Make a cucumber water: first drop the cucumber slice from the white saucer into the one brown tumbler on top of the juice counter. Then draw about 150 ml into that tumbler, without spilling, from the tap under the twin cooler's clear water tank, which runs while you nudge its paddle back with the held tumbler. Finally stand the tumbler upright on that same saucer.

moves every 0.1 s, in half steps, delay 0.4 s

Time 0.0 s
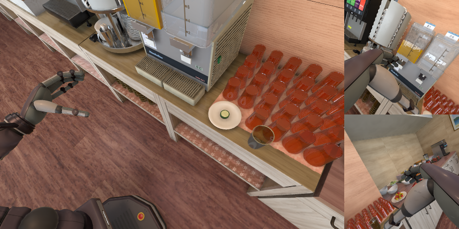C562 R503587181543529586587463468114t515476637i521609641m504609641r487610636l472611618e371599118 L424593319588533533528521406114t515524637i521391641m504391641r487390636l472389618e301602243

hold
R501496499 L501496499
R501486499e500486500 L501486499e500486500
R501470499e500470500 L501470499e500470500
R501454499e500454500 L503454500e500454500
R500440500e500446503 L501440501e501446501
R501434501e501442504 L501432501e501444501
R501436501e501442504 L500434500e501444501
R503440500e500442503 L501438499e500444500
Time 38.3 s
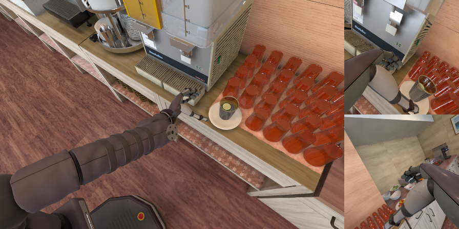C562 R504552181543529586587463468114t515476637i521609641m504609641r487610636l472611618e371563118 L513648336584552516518501402109t516520638i521396640m504395640r487395636l473397622e421569247

L499498501
L497498503
hold
hold
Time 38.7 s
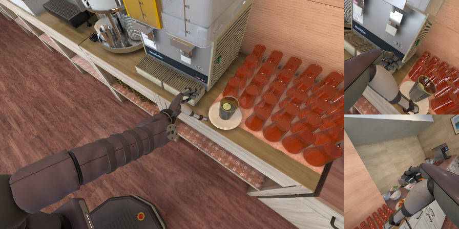C562 R504552181543529586587463468114t515476637i521609641m504609641r487610636l472611618e371563118 L513648336584552516518501402109t516520638i521396640m504395640r487395636l473397622e421569247

hold
hold
hold
hold
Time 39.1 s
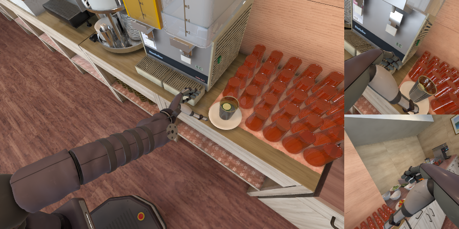C562 R504552181543529586587463468114t515476637i521609641m504609641r487610636l472611618e371563118 L513648336584552516518501402109t516520638i521396640m504395640r487395636l473397622e421569247

hold
hold
hold
hold
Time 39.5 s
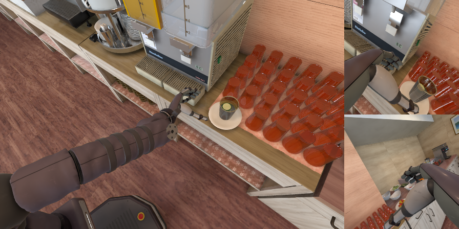C562 R504552181543529586587463468114t515476637i521609641m504609641r487610636l472611618e371563118 L513648336584552516518501402109t516520638i521396640m504395640r487395636l473397622e421569247

hold
hold
hold
hold
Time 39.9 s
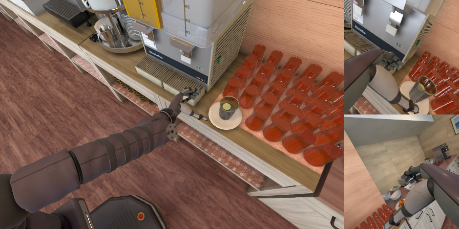C562 R504552181543529586587463468114t515476637i521609641m504609641r487610636l472611618e371563118 L513648336584552516518501402109t516520638i521396640m504395640r487395636l473397622e421569247

hold
hold
hold
hold
